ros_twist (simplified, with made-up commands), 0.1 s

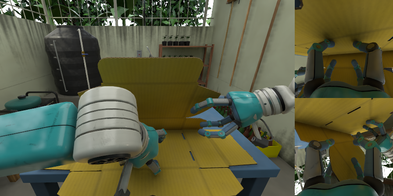R 472 -140 97, 30 84 -46, -37 54 76, 63, tips 0 -38 123, 38 0 123, 0 38 123, -35 0 123. L 429 3 32, 63 -19 -75, -30 83 -46, 63, tips 0 38 123, 38 0 123, 0 -39 123, -39 0 123. Base. Head 0 22. Camera 168 0 277, 93 0 -38, 0 -100 0

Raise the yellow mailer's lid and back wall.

right_twist: {linear: {x: -0.093, y: -0.030, z: -0.079}, angular: {x: -0.41, y: -0.68, z: 0.39}}
right_gripper: {position: 0.064}
right_thumb: {thumb_x: 0.000, thumb_y: 0.000, thumb_z: 0.000}
right_index: {index_x: 0.000, index_y: 0.000, index_z: 0.000}
right_middle: {middle_x: 0.000, middle_y: 0.000, middle_z: 0.000}
right_ring: {ring_x: 0.000, ring_y: 0.000, ring_z: 0.000}
left_twist: {linear: {x: 0.000, y: 0.000, z: 0.000}, angular: {x: 0.00, y: 0.00, z: 0.00}}
left_gripper: {position: 0.075}
left_thumb: {thumb_x: 0.000, thumb_y: 0.000, thumb_z: 0.000}
left_index: {index_x: 0.000, index_y: 0.000, index_z: 0.000}
left_middle: {middle_x: 0.000, middle_y: 0.000, middle_z: 0.000}
left_ring: {ring_x: 0.000, ring_y: 0.000, ring_z: 0.000}
cmd_vel: {linear: {x: 0.000, y: 0.000}, angular: {z: 0.00}}
head: {pan: 0.00, tilt: 0.00}
